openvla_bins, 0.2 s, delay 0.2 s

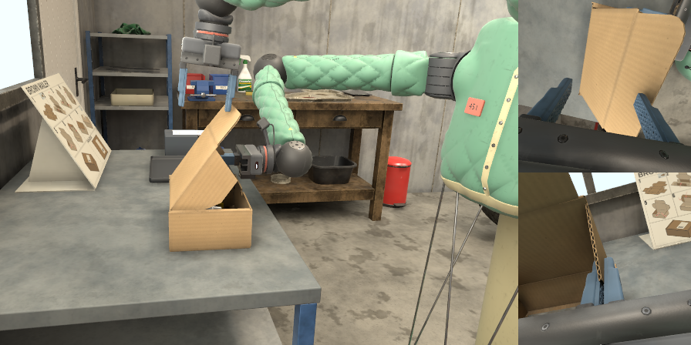R -120 -31 1045, -98 0 -19, -18 -28 94, 2. L -108 -140 905, -14 96 26, 97 9 21, 82. Base. Camera 1248, 4 -96 -28

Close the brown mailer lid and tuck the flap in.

128 128 128 128 128 128 0 133 147 135 129 130 125 190 128 128 128
